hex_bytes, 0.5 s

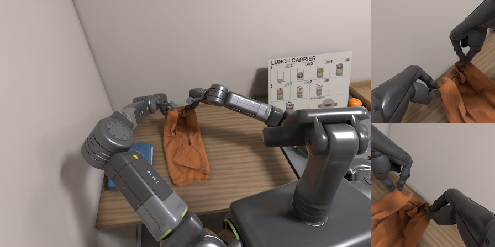R 5 647 786, -22 95 21, -36 -28 89, 0, tips 15 43 124, 24 46 124, 4 51 126, -10 43 56, -22 42 51. L -121 647 761, 13 96 26, -10 28 -96, 0, tips 16 -36 125, 24 -50 126, 8 -50 126, -10 -43 56, -22 -41 51. Base. Camera 764, -3 69 72, 100 4 0

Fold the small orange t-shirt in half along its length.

83079B7497D67F97FBFFF80080080080080080080080080080080080080080080084185674681F8107FFFFF800800800800800800800800800800800800800800800800800800
